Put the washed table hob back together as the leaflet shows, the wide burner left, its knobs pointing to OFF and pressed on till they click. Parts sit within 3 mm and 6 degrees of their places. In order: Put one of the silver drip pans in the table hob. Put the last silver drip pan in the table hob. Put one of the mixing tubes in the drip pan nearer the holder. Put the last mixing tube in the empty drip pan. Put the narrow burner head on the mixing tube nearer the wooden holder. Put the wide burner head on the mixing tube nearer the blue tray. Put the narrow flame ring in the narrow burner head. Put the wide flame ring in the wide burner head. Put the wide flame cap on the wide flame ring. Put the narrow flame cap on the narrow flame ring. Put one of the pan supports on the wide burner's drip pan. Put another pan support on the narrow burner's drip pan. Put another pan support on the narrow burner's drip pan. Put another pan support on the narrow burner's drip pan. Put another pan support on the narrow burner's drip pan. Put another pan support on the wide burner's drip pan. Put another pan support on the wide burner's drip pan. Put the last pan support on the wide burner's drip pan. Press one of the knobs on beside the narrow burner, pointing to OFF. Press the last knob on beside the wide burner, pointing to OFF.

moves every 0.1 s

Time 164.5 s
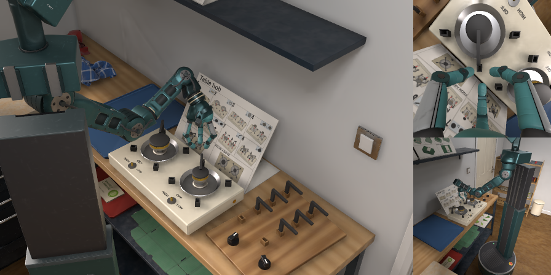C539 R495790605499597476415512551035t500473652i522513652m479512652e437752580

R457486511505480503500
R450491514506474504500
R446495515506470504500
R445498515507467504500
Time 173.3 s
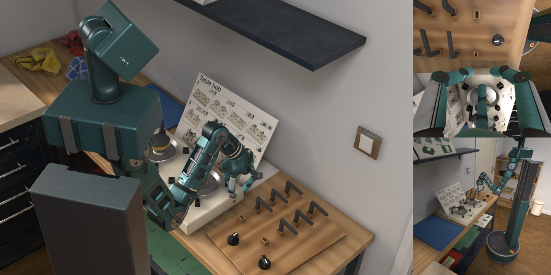C539 R526788544500600500401500485037t500473652i523513652m477513653e473772504

B502500484
B502500484
B502500483
B502500483
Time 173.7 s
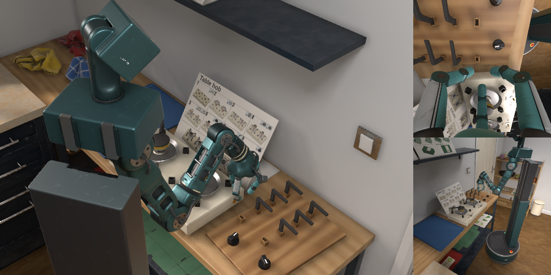C539 R530788541500600500401500489037t500473652i523513652m477513653e475772504

B502500482
B502500482
B501500481
B501500481
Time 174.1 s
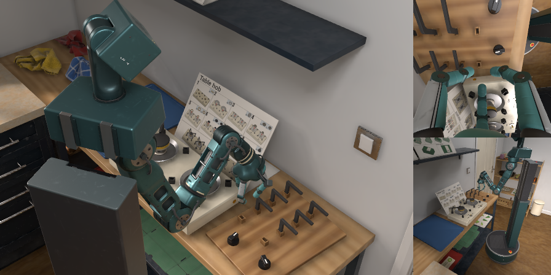C539 R534788538500600500400500494037t500473652i523513652m477513653e478772503

B502500481
B502500482
B502500482
B502500483
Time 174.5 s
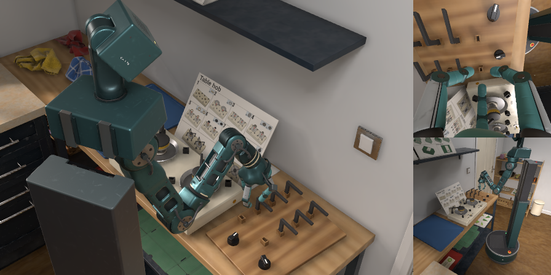C539 R539788533500600500400500500037t500473652i523513652m477513653e480772502

B502500483
B501500484
B501500485
B501500486
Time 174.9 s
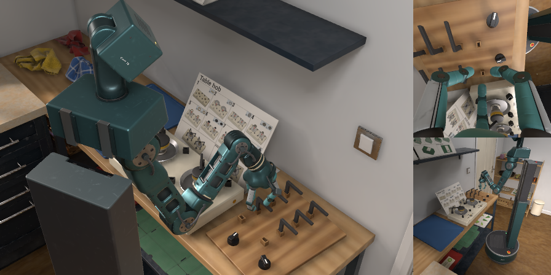C539 R542788529500600500400500504037t500473652i523513652m477513653e482772501

B502500487
B501500488
B501500490
B501500491
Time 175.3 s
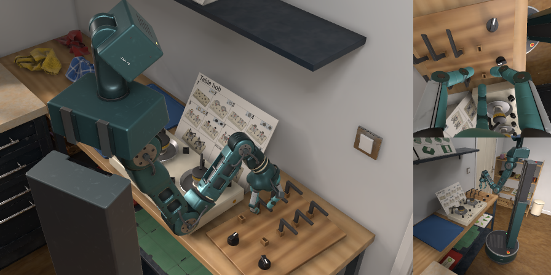C539 R544788527500600500400500508037t500473652i523513652m477513653e483772500

B501500493
B501500494
B500500496
B500500497
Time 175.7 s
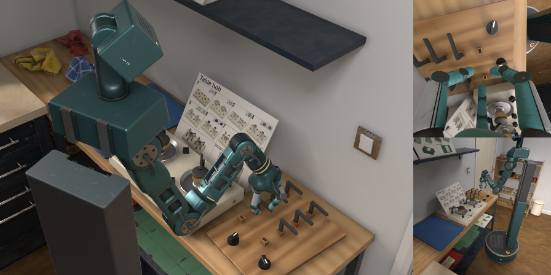C539 R545788526500600500400500509037t500473652i523513652m477513653e484772500

hold
hold
hold
hold
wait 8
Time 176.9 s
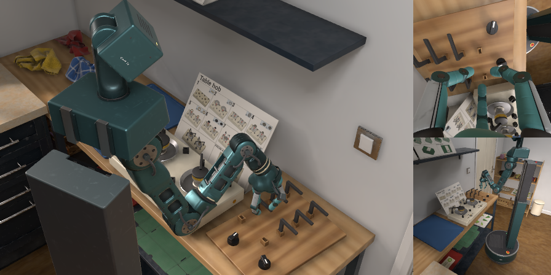C539 R545788525500600500400500509037t500473652i523513652m477513653e484772500

hold
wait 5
R499496508502507497500t500502500i498499500m503499500
R499493517505515493500t500501500m502499499
R498493527509524490500t500506498i492495497m508495497
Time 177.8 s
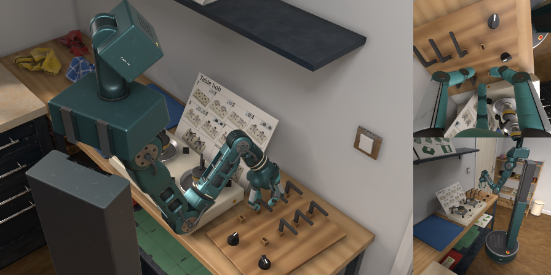C539 R545787529504600503402504519034t500474652i522513652m479512652e483772501

R497496532513531489500t500503500i497498500m502499500
R496498533518536488500t500504499i495497498m506497498
R497499531522537488500t500499502i502501502m498501502
R498500528526537490500t500501500i498499500m502499500
